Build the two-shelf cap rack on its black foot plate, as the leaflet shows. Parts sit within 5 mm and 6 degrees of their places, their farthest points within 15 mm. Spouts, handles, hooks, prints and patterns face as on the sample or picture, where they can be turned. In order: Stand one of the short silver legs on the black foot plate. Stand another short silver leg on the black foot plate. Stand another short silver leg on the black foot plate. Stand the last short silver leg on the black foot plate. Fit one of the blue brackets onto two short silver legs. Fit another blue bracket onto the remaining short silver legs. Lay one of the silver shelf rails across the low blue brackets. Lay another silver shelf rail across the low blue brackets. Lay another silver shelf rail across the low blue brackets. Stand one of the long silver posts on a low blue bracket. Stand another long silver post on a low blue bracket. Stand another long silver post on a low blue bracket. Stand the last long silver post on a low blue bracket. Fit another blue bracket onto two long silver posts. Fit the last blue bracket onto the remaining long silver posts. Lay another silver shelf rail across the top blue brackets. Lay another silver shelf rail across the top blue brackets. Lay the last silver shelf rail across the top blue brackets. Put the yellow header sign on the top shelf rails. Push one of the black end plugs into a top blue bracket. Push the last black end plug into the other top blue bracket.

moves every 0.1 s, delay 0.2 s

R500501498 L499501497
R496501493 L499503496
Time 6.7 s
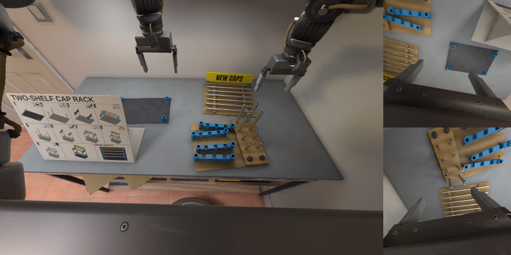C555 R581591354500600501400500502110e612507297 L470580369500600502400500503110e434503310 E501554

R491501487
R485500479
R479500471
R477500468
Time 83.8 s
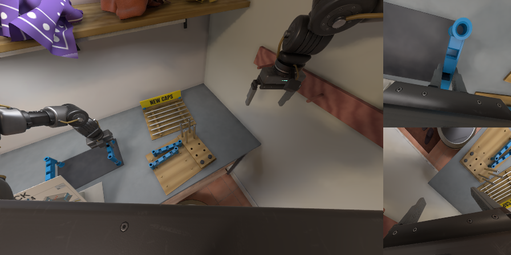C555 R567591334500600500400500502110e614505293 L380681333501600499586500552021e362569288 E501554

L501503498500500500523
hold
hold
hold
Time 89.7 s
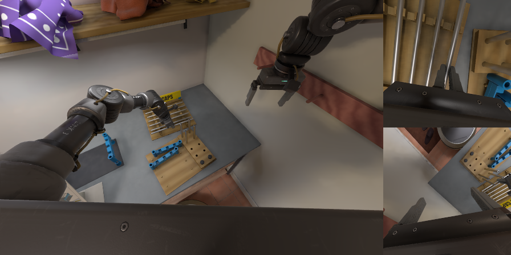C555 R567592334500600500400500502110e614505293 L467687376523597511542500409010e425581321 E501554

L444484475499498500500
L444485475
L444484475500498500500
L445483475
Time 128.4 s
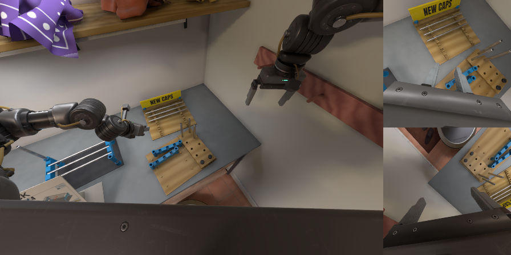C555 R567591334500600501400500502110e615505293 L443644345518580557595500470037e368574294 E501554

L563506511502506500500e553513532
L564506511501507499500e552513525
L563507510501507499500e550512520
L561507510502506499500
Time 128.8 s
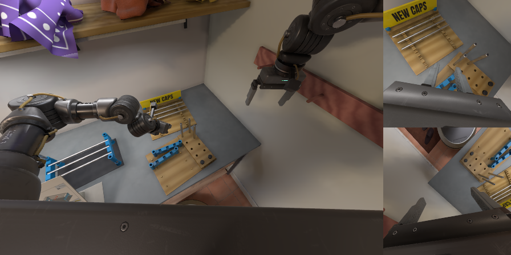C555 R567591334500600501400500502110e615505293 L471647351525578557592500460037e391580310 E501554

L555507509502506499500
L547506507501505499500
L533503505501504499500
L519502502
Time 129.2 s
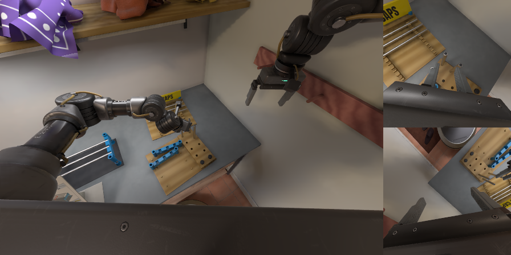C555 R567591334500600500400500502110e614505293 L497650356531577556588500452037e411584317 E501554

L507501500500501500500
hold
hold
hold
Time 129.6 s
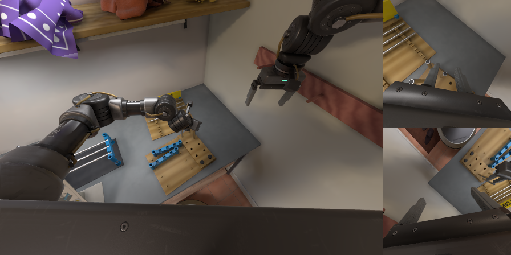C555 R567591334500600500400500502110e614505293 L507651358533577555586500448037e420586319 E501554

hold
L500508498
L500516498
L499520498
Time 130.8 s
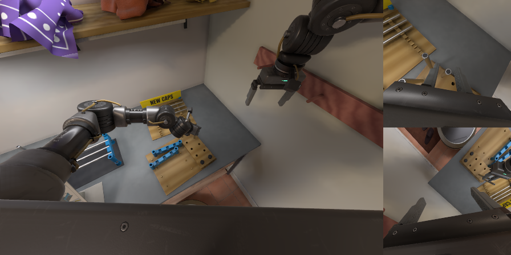C555 R567591334500600500400500502110e615505293 L507662359534577555586500448037e419592316 E501554

hold
hold
hold
hold
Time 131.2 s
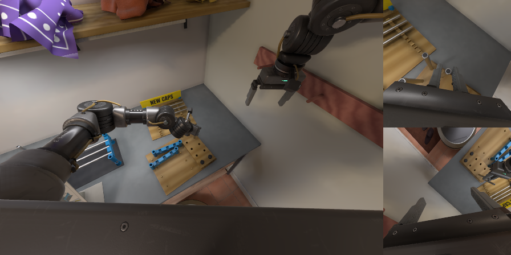C555 R567591334500600500400500502110e615505293 L507662358534576555586500448017e419592316 E501554

hold
hold
L500489499
L500477499
L497467498
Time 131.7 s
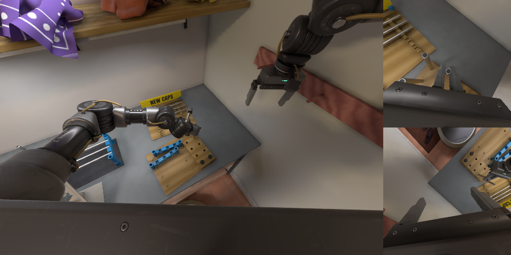C555 R567591334500600500400500502110e615505293 L507662358534576555586500448011e419592316 E501554

L494460497
L487451497e493466510
L479444496499501501500
L474439496499502501500
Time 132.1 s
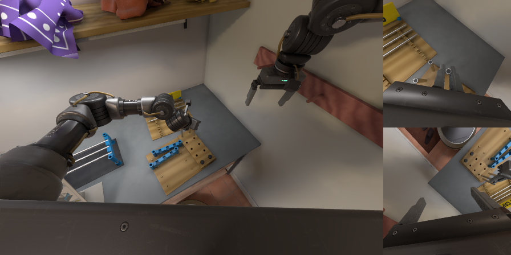C555 R567591334500600500400500502110e615505293 L505647358534576556586500448011e418585318 E501554

L470441495499502500500
L460453494500503500500
L449467493500504501500
L440488493500504500500
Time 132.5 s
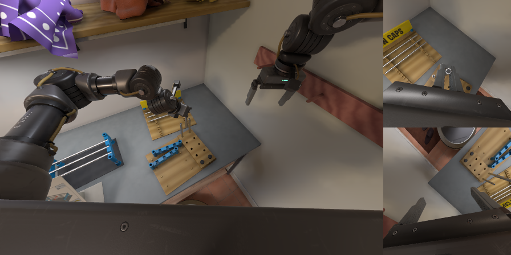C555 R567591334500600500400500502110e614505293 L493622357536576554584500446011e409567321 E501554

L437505493499504500500
L435513492500504500500e438513456
L435513492500505500500
L436510492500505500500
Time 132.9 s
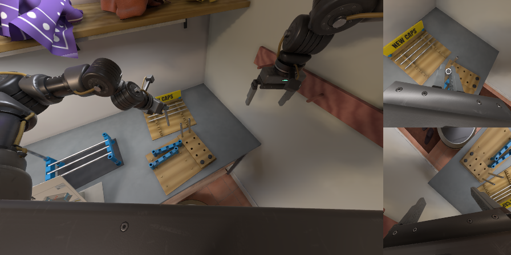C555 R567591334500600500400500502110e615505293 L467618355538577552581500441011e384563309 E501554

L437509492500504500500
L436509492500504500500
L435509493500505500500
L434509493500505500500
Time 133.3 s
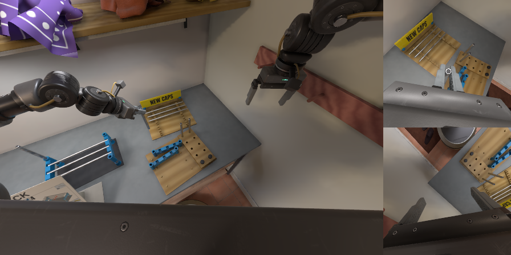C555 R567590334500600500400500502110e615505293 L440622352541577549577500436011e360566286 E501554

L435509493500504500500
L435509493500504500500
L437509493501504500500e493493484
L441508494501504501500
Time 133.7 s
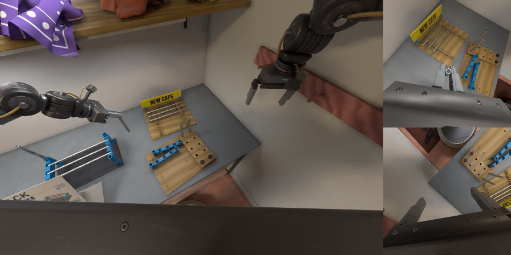C555 R567590334500600500400500502110e615505293 L411626350545576546572499431011e348564264 E501554

L448507494500504501500
L461506495
L475504497500502500500
L488502497
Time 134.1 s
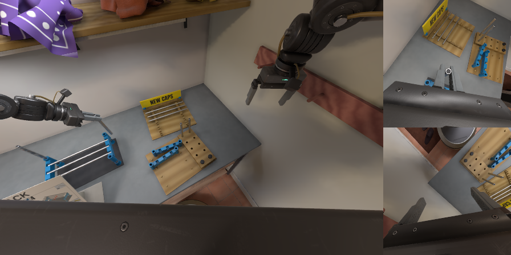C555 R567590334500600501400500502110e615505293 L389629348547576544568500427011e344560253 E501554

hold
hold
L501500499
hold
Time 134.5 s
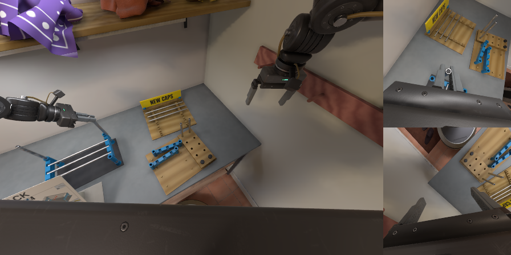C555 R567590334500600500400500502110e615505293 L382630347548576543567500425011e344560252 E501554

L500501499
Le505510514
hold
Le505513513
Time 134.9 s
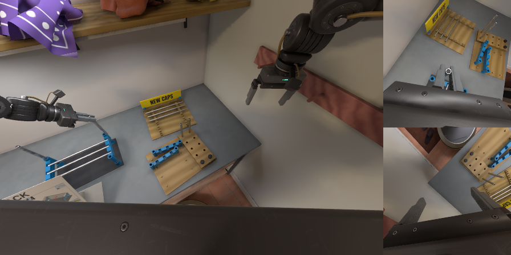C555 R567590334500600500400500502110e615505293 L382630347548576543567500425011e344560252 E501554

hold
Le505516515
hold
hold
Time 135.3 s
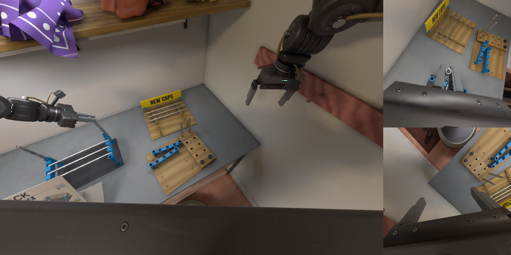C555 R567591334500600500400500502110e615505293 L382630347548576543567500425011e344563252 E501554

hold
hold
L490503503
L479506509
L476511511
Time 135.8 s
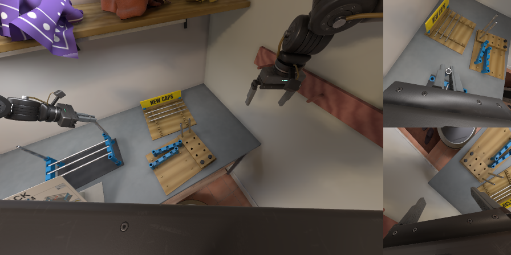C555 R567591334500600500400500502110e615505293 L382630347548577543567500425011e344565252 E501554

L479515509
L488516504
L496517500501500500500
L501517497
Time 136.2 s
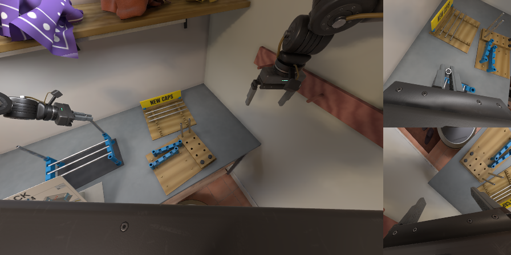C555 R567591334500600500400500502110e615505293 L374633351548576543566500425011e346568256 E501554

L500517497
L499520498
L499521498
L499514499
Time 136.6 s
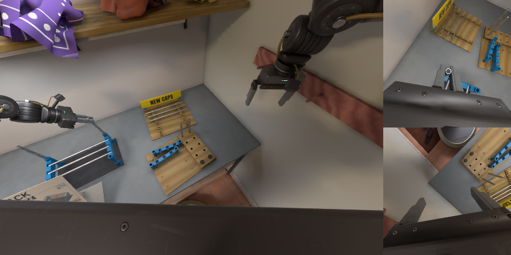C555 R567591335500600501400500502110e614505294 L371639353549576544566501425011e346570258 E501554

L500506499
hold
hold
hold
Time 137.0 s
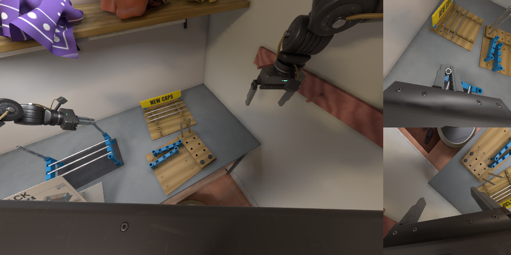C555 R567591334500600500400500502110e615505293 L372643352549576543566500425011e347571258 E501554

L501500498500500500500
hold
hold
hold
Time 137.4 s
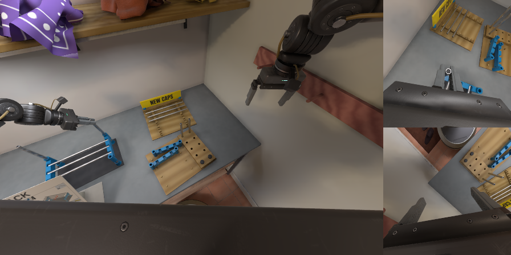C555 R567591334500600501400500502110e614505293 L372643352549576543566500425011e347571258 E501554

hold
L501500498500500500523
hold
hold
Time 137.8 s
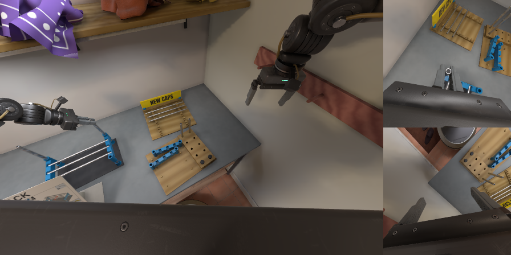C555 R567591334500600500400500502110e615505293 L372643352549576543566500425011e347571258 E501554

hold
hold
hold
L500499498
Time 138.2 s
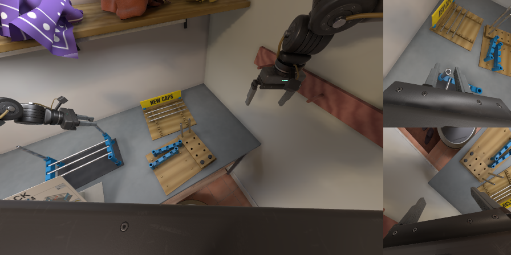C555 R567591334500600500400500502110e615505293 L372642352549576543566499425034e347571258 E501554

L500490498
L504481498500499501503
L519479499
L536484499499500501500
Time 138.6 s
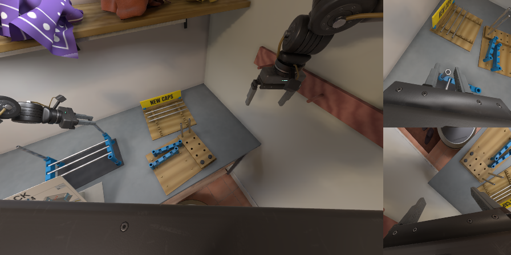C555 R567591334500600500400500502110e615505293 L372639353549576543566500425034e347570258 E501554

L550495501499501502500
L559506502499501502500
L562511503498501502500
L561511503498501502500
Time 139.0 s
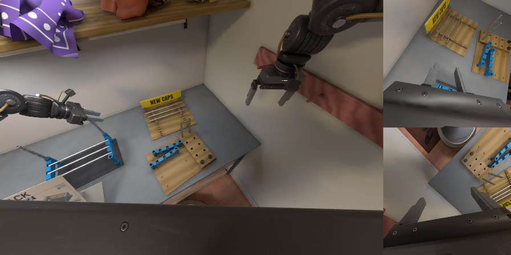C555 R567591335500600501400500502110e615505293 L389634354547578542566500425037e347569259 E501554

L562510502498501502500
L561510501498501502500
L560510502499501502500
L562510502499500502500
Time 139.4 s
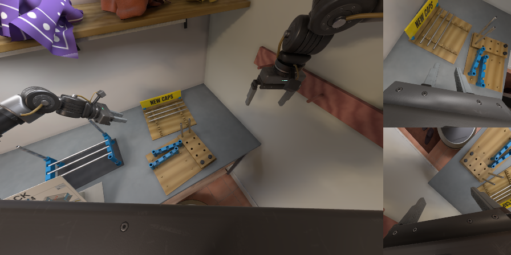C555 R567591334500600500400500502110e615505293 L412638355545580539565500424037e353576269 E501554

L562510502498500502500
L562510502498501502500
L561509502498501502500
L560509502498501502500
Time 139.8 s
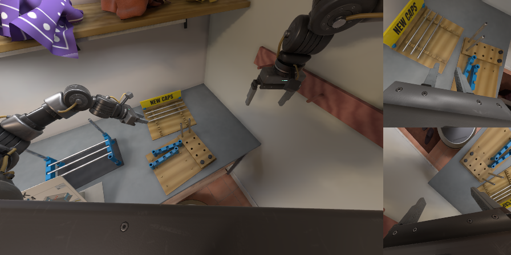C555 R567591334500600501400500502110e615505293 L442643357543583536565500424037e364585285 E501554

L560510502499501502500
L559511502499500502500
L554510501499500502500
L547509500499501502500
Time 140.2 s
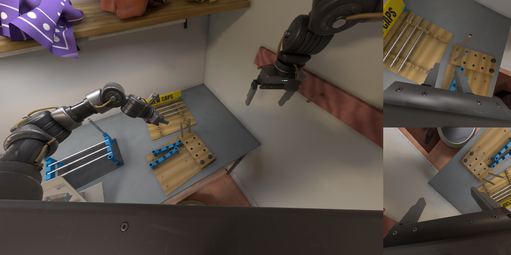C555 R567591334500600500400500502110e615505293 L468647359541585534563500423037e383591301 E501554

L535507500499501502500
L522505499499500501500
L510502499
hold
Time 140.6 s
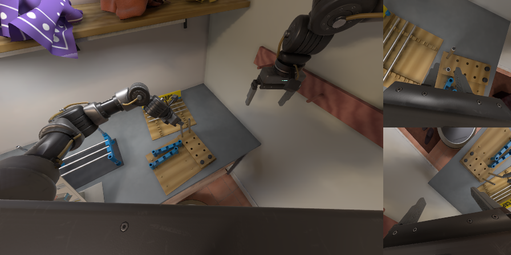C555 R567591334500600500400500502110e614505293 L485651360539587532563500422037e401594310 E501554

hold
hold
hold
L500501498
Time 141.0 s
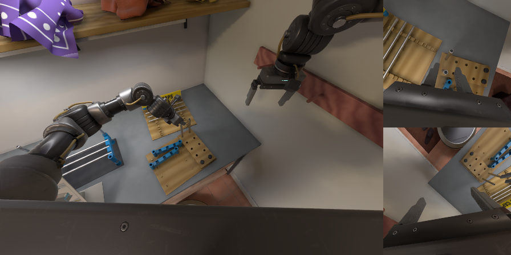C555 R567591334500600500400500502110e615505293 L487651360539587532563500422037e404594311 E501554

L500507497
L500515497
L499520497
L499520498
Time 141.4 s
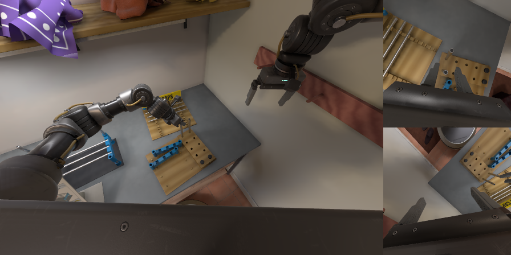C555 R567591334500600500400500502110e614505293 L487653360539587532563500422037e404595310 E501554

L500517498
L500513498
L500507499
hold
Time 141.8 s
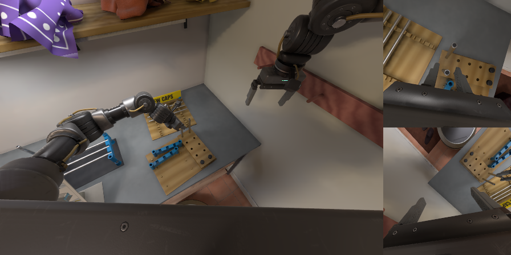C555 R567591334500600500400500502110e615505293 L487661360539587531563500422037e404599308 E501554

hold
L500500498500500500463
hold
hold
hold
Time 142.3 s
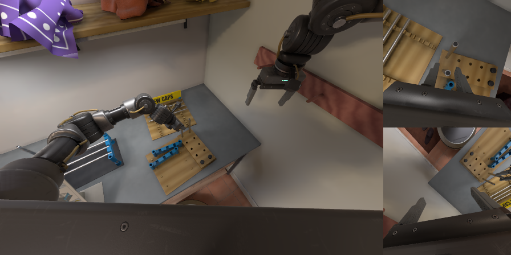C555 R567591334500600500400500502110e615505293 L487662360539587531563500422037e404600308 E501554

hold
hold
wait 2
L500489498
L499478497
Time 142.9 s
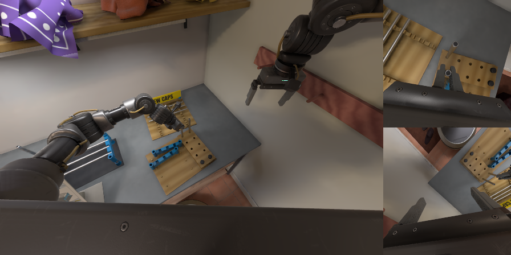C555 R567591334500600500400500502110e615505293 L487662360539587531563500422011e404600308 E501554

L492472494
L483473489500501500500
L466479480500502500500
L451485473500503500500
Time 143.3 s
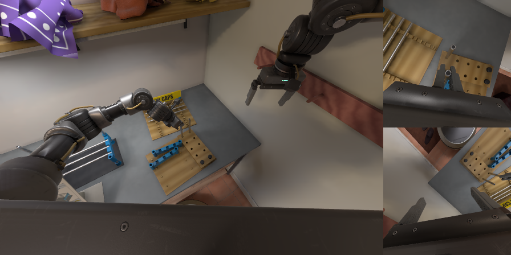C555 R567591334500600500400500502110e614505293 L486655359539587532563500422011e402596309 E501554

L443489470500503500500
L442489468500503500500
L443489468499504500500
L444490468499504500500
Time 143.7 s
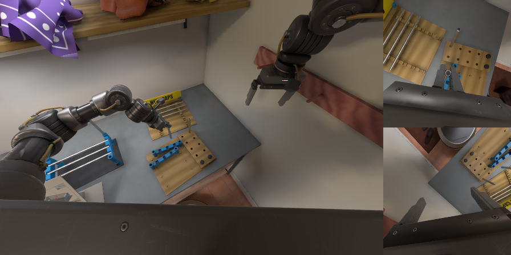C555 R567591334500600500400500502110e614505293 L470648351540586531561500421011e383591301 E501554

L444489469500503500500
L443489469500503500500
L442489469500503500500
L443489469500503500500
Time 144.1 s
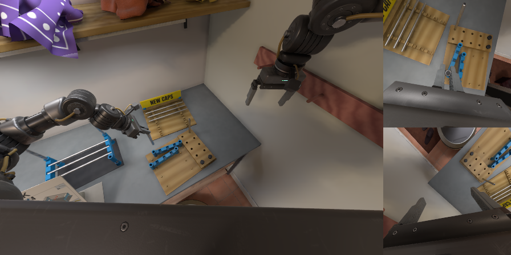C555 R567591334500600500400500502110e615505293 L446643338541587529557500418011e362584282 E501554

L444489469500503500500
L443488469500503500500
L443490469500503500500
L443492469500503500500
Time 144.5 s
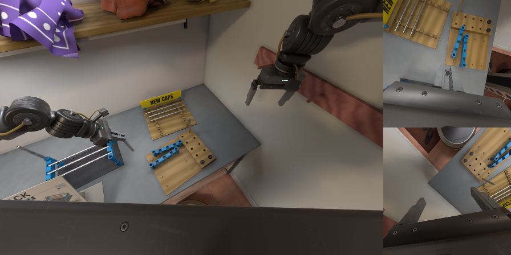C555 R567591334500600500400500502110e615505293 L419637323543586527553500415011e347570257 E501554

L443494469500503500500
L442497469500503500500
L442499469500503500500e501484478
L443500469500503501500
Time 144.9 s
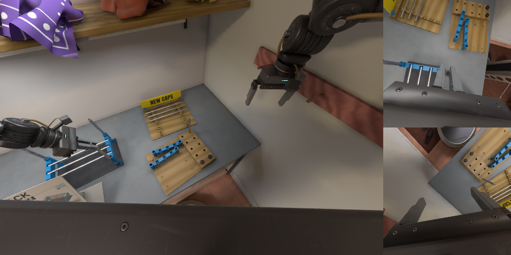C555 R567591334500600500400500502110e615505293 L394633310544586525549500413011e342551234 E501554

L443499469500503501500
L443500468499503500500
L443500468499503500500
L443500468500503501500
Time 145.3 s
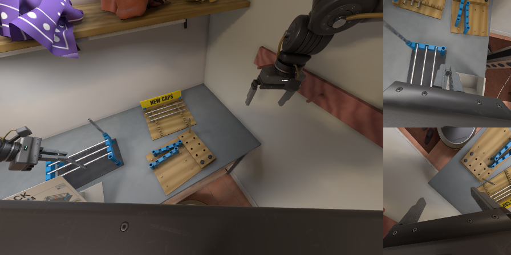C555 R567591334500600500400500502110e615505293 L369632297545586523545500411011e343541221 E501554

L442499468500503501500
L445500469500503500500
L448500471500503500500e497503526
L455500474500503501500e498500532
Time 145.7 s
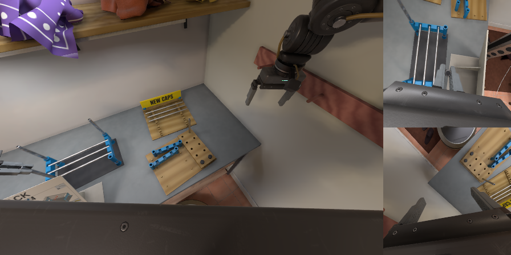C555 R567591334500600500400500502110e615505293 L347631286546586521541500409011e344536219 E501554

L467501480499503501500e499499532
L480501486e499502524
L491501492e499503516
hold
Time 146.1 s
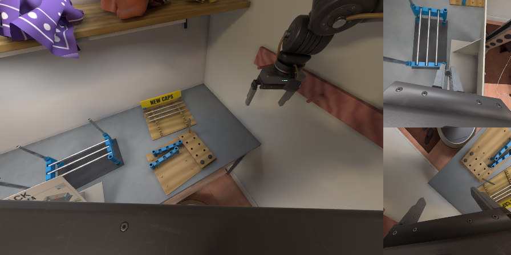C555 R567591334500600501400500502110e615505293 L324630273547586518537500407011e344534227 E501554

hold
hold
L512503504
L522506509e501496505
